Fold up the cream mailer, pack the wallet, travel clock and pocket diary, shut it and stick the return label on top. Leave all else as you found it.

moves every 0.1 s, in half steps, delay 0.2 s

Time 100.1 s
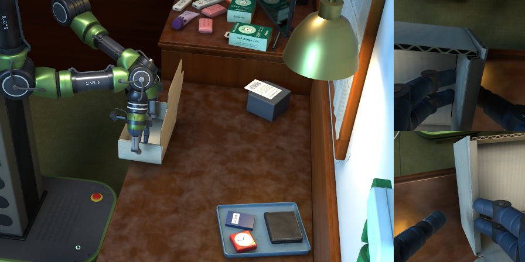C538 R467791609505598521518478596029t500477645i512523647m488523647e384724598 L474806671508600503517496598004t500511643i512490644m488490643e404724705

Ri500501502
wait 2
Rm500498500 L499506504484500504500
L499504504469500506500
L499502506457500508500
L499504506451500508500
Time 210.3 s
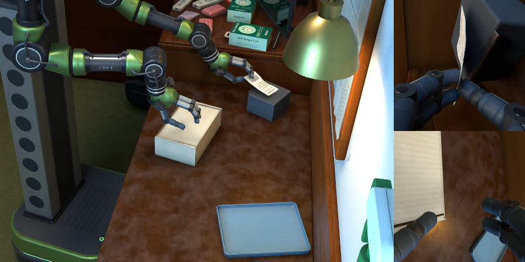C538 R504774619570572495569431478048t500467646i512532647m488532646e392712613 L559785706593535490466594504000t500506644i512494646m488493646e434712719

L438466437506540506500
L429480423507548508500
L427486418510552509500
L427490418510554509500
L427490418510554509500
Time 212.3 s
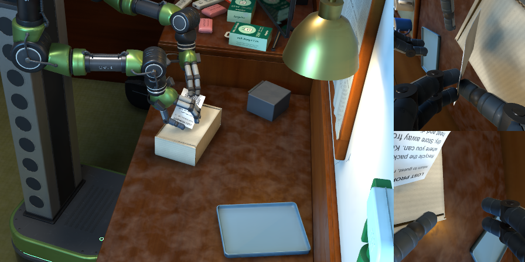C538 R504774619570572495569431478048t500467646i512532647m488532646e392712613 L508768649518561423488579560000t500506645i512493646m488493646e427711726

hold
hold
L498508505499500492500m500508496
L500520511500502481500
L502538518500504470500
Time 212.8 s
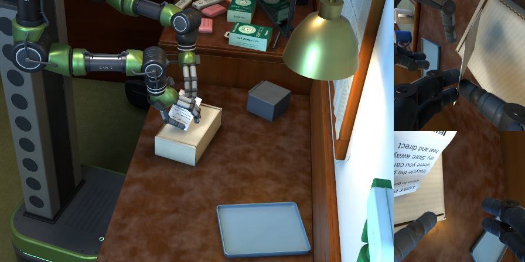C538 R504774619570572495569431478048t500467646i512532647m488532646e392712613 L505768646511562422492579561000t500506645i512493646m488493646e429712726

R498498505 L504552524500506464500
R499500526499498504500 L506560528499506466500
R501504552500496506500 L506562530500504475500
R511512579500496506500 L508558529
R520522593500496506500 L508554529
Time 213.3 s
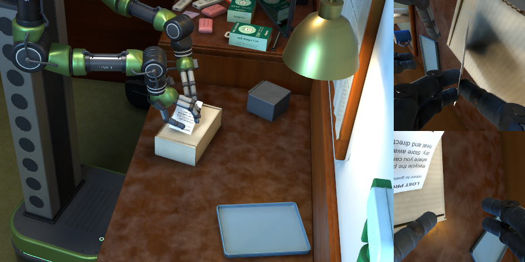C538 R504774619569572495570432478048t500467646i512532647m488532646e392712613 L506775649519559422507579561000t500506645i512493646m488493646e424711729

R527528590 L509548525501500496500
R527534577 L507542519
R520540552 L504530511
R511542530 L500516506
R502538512
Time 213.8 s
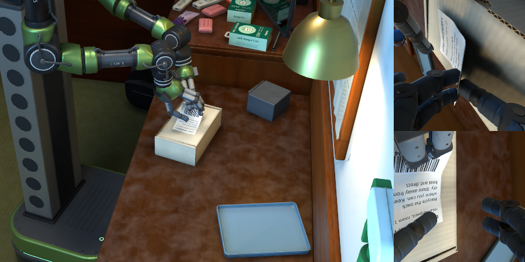C538 R507778634567574496572434480048t500467646i512532647m488532646e401713613 L508785654522558421513578561000t500506645i512493646m488493646e423711728

R499528504
R498518501
hold
hold
Rt500496501
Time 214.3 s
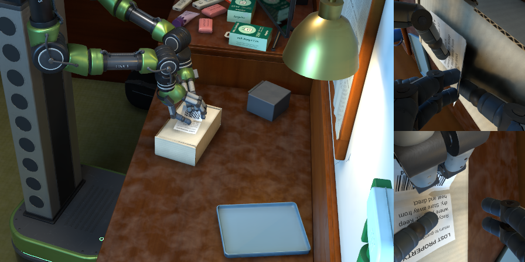C538 R510785639567575497573434480046t500469645i512532647m488532646e404713614 L508788655523558421513578561000t500506645i512494646m488493646e423711728

Rt500495501
Rt500494501
Rt500493501 Lt500495497i500506497m500506497
L501496496t500498499i500502499m500502499
R497504499t500492502 L499494492t500501500i500499500m500499500
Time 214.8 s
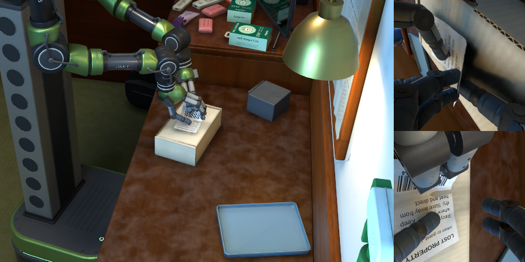C538 R509785639566575497573435480044t500470645i512532647m488532646e404713614 L508788655523558422513578561000t500506645i512494646m488493646e423711728

L502492493t500502500i500497500m500498500
Rt500491502 L503494497t500503500i500496500m500497500
L507498508t500505500i500495500m500496500
Rt500490501 L511498519t500509500i500493500m500494500
R497506499t500490501 L517498536t500509500i500494500
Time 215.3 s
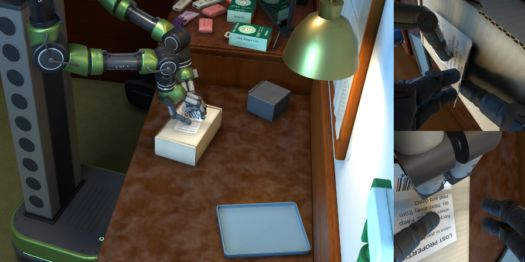C538 R509785639567575497573434480045t500470645i512532647m488532646e404713614 L508787654523558422513578561000t500508645i512492646m488491646e423711728

Rt500489501 L523494553t500507500m500496500
L529490570
R495504498t500489501 L530486579
R495490498t500489501 L526490567
R498476501t500489501 L519498548t500498499
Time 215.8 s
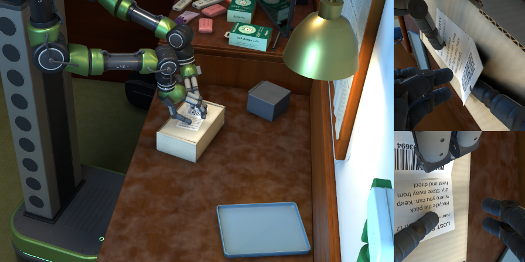C538 R510785639567574497573434479046t500469645i512532647m488532646e404713614 L511787661522557421513578561019t500521646i512485646m488485646e422711726

R509472520 L510506528
R519476542499500498500 L505512513t500497500
R530486562t500505500 L500516506t500497500
R530498568t500508499 L499516503t500497500
R525502553t500508499 L498512501
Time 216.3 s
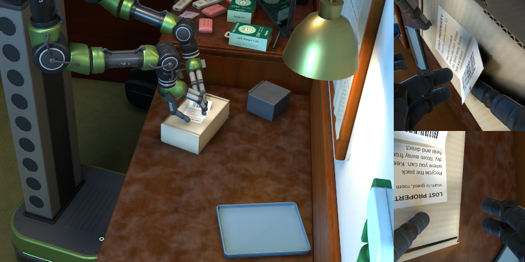C538 R511782642567575497573434480057t500458646i512532647m488532646e405713615 L515787670523557421513578561018t500519645i512484646m488484646e421711723

Lt500500501
hold
Lt500504502
Lt500505502
Lt500506502
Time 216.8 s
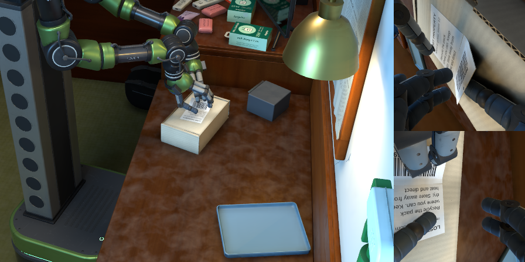C538 R515782651567574497572434480048t500466645i512532647m488532646e412712617 L515788670523558422513578561012t500513644i512484646m488484646e422711723

Lt500507502
Lt500508502
R497500499 Lt500509503
Lt500509503
Lt500510503
Lt500510503
Lt500511503
hold
Lt500512503
hold
R498504501499506498500 Lt500513503
R495512504500516494500
R493520505500520494500 Lt500513503
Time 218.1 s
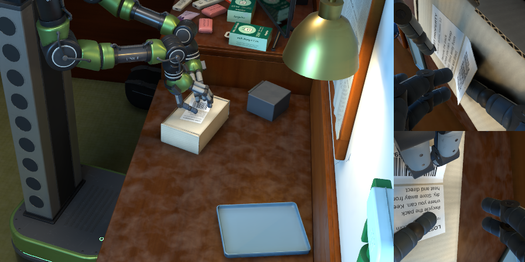C538 R515782651567574497572434480048t500467645i512532647m488532646e412712617 L515788670523557421513578561013t500515645i512484646m488484646e422711723

R493524505500516494500 Lt500514504
R495522504 L497504499
R497518503 L497500499t500514504
R498514501 L497496499t500514503
Rt500496501 L498494501t500514503
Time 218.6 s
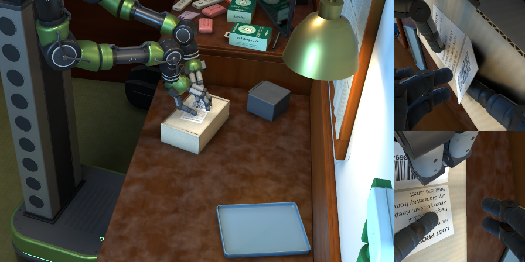C538 R514785651569572490568431473045t500470645i512532647m488532646e411712617 L515788670523557421513578561015t500516645i512484646m488484646e422711723

Rt500494502 L499494503
Rt500492502
Rt500491502 L502500506t500509502
Rt500489502 L503502508t500507501
Rt500488502 L503502508t500505501
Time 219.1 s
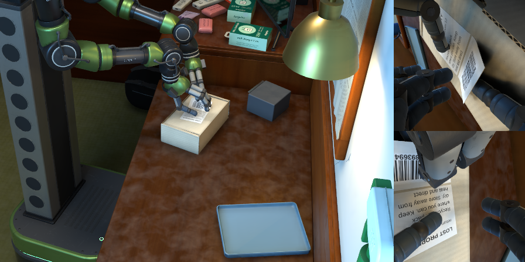C538 R514786651569572490568432473042t500473644i512532647m488532646e411712618 L515786670523557421513578561021t500522647i512484646m488484646e422711723

Rt500487503
Rt500486503 Lt500503500
Rt500485503 Lt500502500
R502510499t500485502 Lt500501500
Rt500484502 Lt500500501
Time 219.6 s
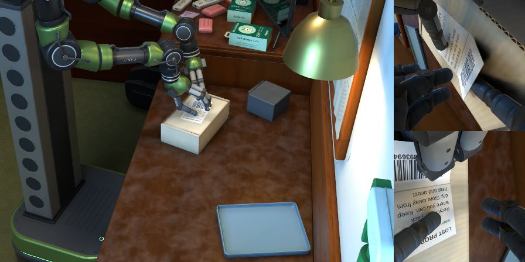C538 R514785651569572490568432473043t500471645i512532647m488532646e411712618 L515786671523557421513578561021t500522647i512484646m488484646e422711723

Rt500483502 Lt500499500
L501498504
Rt500482502 L505494507t500498499
Rt500481502 L510490516t500497499
Rt500480502 L516490526t500497499
Rt500479502 L524488538
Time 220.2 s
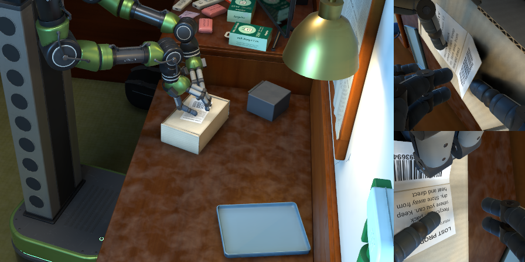C538 R514785651569572490568432473044t500471645i512532647m488532646e411712618 L515786671523558421513578561019t500520646i512484646m488484646e422711723

Rt500479501 L532488548
R502508499t500478501 L535490551
R500502500t500478501 L532496544
R500490500t500478501 L525504534
R499476503t500479501 L516510520
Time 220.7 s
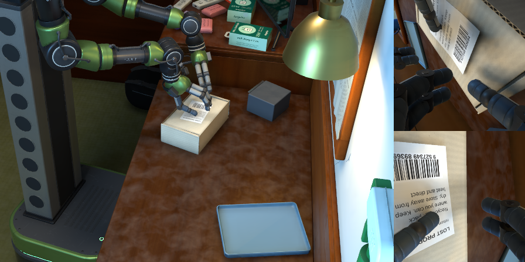C538 R514785651569572490568431473046t500469645i512532647m488532646e412712618 L520784679523557421513578561017t500518646i512484646m488484646e423711720

R505470515 L508514512
R518470538 L500518506
R533474558t500494500 L499516503
R542482570t500509500
R537490563t500516499
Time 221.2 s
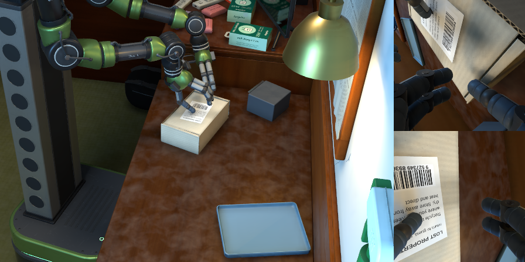C538 R516780654569572490568431473066t500449646i512532647m488532646e412712618 L523786683523557421513578561017t500518646i512484646m488484646e427712719

R523496541t500515499
R509498520t500509499
Lt500503501
Rt500502500 L497500497t500504501
hold
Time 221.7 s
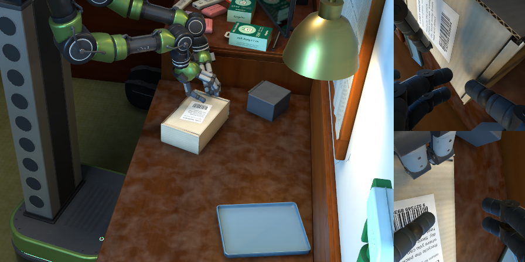C538 R522779664569572490568431473049t500465646i512532647m488532646e421711623 L523787683523558421513578561013t500515645i512484646m488484646e427712719

Lt500505501
R500506500 L497502499t500505502
R501516504 L497506499
R502526506 L497508499t500505502
R500530506 L497510499t500506502
R499530504 L497510499
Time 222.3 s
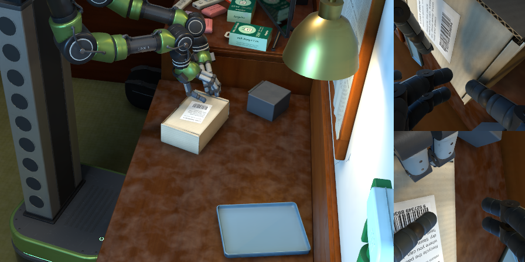C538 R522780664569572490567431473048t500467646i512532647m488532646e421711624 L523787683523558421513578561014t500515645i512484646m488484646e427712719

R499524503 Lt500509503
R491518493
R479510476 Lt500512504
R465508455
R454506442 Lt500514504
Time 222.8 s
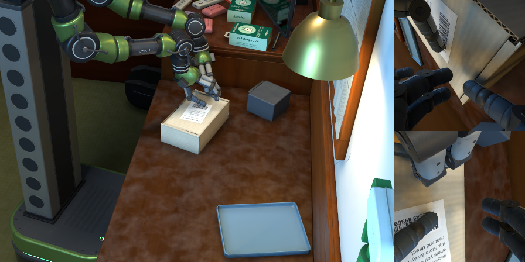C538 R522785665569572490567431473046t500468645i512532647m488532646e423710625 L523788683523557421513578561011t500512644i512484646m488484646e427712719

R448504436t500495501 Lt500515504
R446504432500502500500t500494501
R447504434t500493501 Lt500516504
R451504439t500492501 Lt500517504
R460504453 Lt500517505
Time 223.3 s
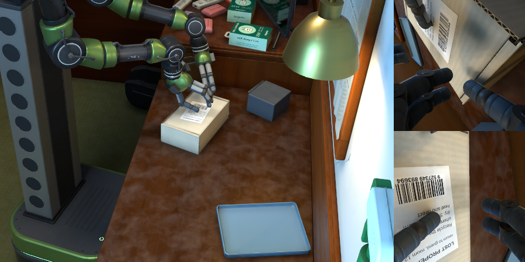C538 R514785655569572490567431473044t500471645i512532647m488532646e413712619 L523788683523557421513578561012t500513644i512484646m488484646e427712719

R474504469t500492501 Lt500518505
Rt500491501 Lt500518505
Lt500519504
Rt500491501 Lt500519504
Rt500491501
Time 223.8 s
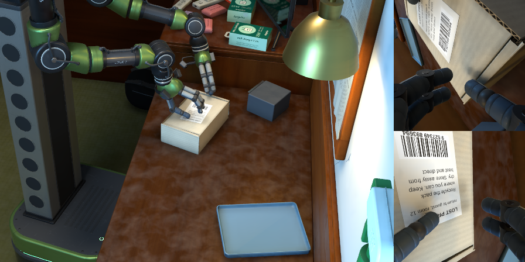C538 R508785647569571490567431472046t500469645i512532647m488532646e405713614 L523787683523557421513578561013t500514645i512484646m488484646e427712719

Lt500520504
R496498495t500491501 L497504497
R496486495t500490501 L497492497t500521504
R497470497 L497476497
R497454499 L497458499t500519504
R496444499t500501500 L498448501
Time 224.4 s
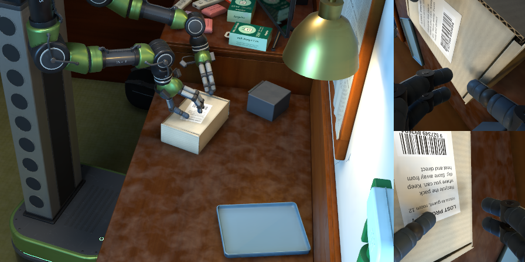C538 R508784647569572490567431472051t500464646i512532647m488532646e404713614 L523786683523557421513578561017t500519646i512484646m488484646e427712719

R492440496t500506500 L500444500t500507501
R476442485t500507500 L489440510t500490498
R450444467 L470432530t500484496
R423446449 L450424550t500485497
R403444434 L434416566
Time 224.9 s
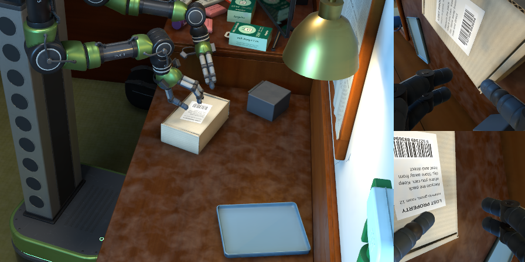C538 R506774646569572490567432472050t500465646i512532647m488532646e401713613 L523777684523558422513578561028t500529648i512484646m488484646e424711719

R392442428 L435420563
R389440425 L446436553
R397444430 L465458533
R414452441
R437466459 L492490507
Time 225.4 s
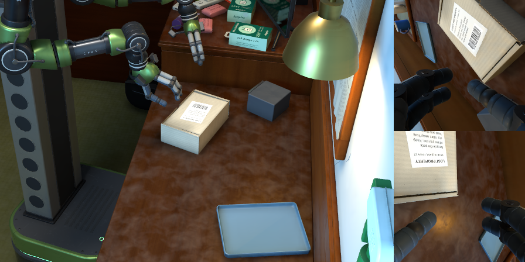C538 R487762632569572490567432472048t500466646i512532647m488532646e381710606 L512762695523558422513578561016t500518646i512484646m488484646e413709714

hold
R483492489
hold
R497500499
hold
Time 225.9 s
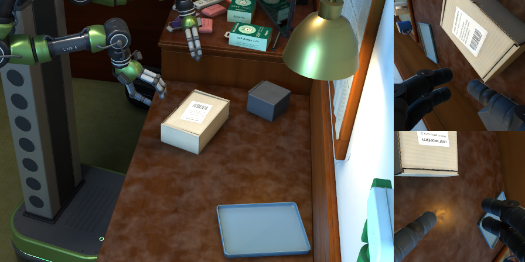C538 R477757626569572490567431472048t500466646i512532647m488532646e368705604 L510760696523557421513578561016t500517646i512484646m488484646e411708712

hold
hold
hold
hold
hold
